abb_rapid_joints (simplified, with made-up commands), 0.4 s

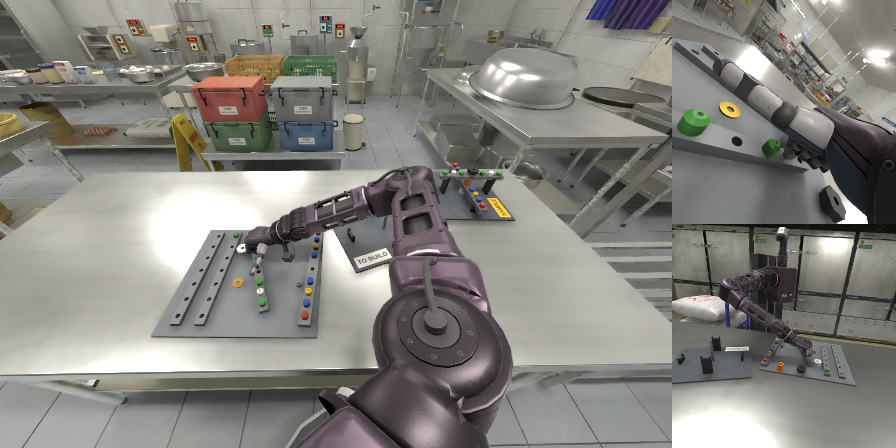R joints 73 68 -103 99 58 -8 22, 531 -243 20, 29 17 -94, 81 49 33, 1, tips 103 21 36, 17 34 55, 4 34 53, -8 32 49, -16 32 46. Torso joints 613. Base. Head -52 44. Camera 100 -67 538, 44 -57 -70, -79 -61 0
MoveAbsJ [73.4,67.9,-102.7,99.0,57.7,-7.5,22.3], v10, fine, tool0;
g_MoveTo 0.7;
Set_thumb [103.1,20.5,36.4];
Set_index [16.7,33.7,54.9];
Set_middle [4.3,34.0,52.9];
Set_ring [-7.8,32.1,49.3];
Set_little [-16.3,32.2,45.6];
Set_torso [613.1];
Set_base [0.0,0.0,0.0];
Set_head [-52.1,44.1];

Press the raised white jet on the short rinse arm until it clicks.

MoveAbsJ [70.8,67.1,-101.7,97.5,56.4,-6.6,22.9], v30, fine, tool0;
g_MoveTo 1.3;
Set_thumb [103.5,20.0,36.5];
Set_index [17.7,34.7,53.9];
Set_middle [5.3,34.0,54.4];
Set_ring [-8.3,31.7,49.7];
Set_little [-15.4,33.3,45.6];
Set_base [0.0,-0.1,0.0];
